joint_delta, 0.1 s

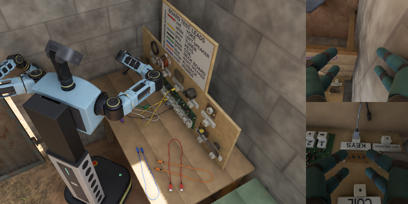R joints 90 26 -95 96 52 -93 12, 576 -125 196, 53 -32 -79, 52 85 0, 30, tips 19 -23 131, 19 23 131, -19 23 131, -19 -23 131. L joints 83 148 -89 138 111 -62 -135, 243 435 197, 42 -23 -88, 50 87 1, 65, tips 19 40 131, 19 -41 131, -19 -41 131, -19 41 131. Torso joints 708. Base. Camera -553 -729 1318, 60 28 -75, 42 -91 0

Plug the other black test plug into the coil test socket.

R453525533528586527470499t500500500i500500500m500500500r500500500 L500498500498501499500501t500500500i500500500m500500500r500501500 B500500500
